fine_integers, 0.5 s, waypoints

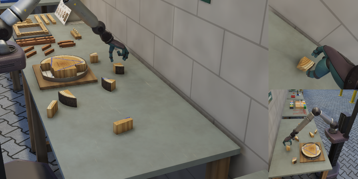R 693 -47 89, 2 0 -100, 98 -18 2, 59, tips 15 10 124, 23 84 125, 7 84 125, -10 40 66, -22 39 59. Base. Camera -326 -1856 892, 48 76 -44, 85 -53 1
69254,-4663,8884,23995,20082,148,5916,1501,982,12442,2337,8375,12542,661,8420,12528,-970,4022,6636,-2162,3944,5938,0,0,0

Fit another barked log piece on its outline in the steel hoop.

69482,-4686,5021,23909,20188,130,4838,1501,1482,12442,2337,7875,12542,661,7920,12528,-971,4023,6648,-2135,3939,5980,3,-3,0
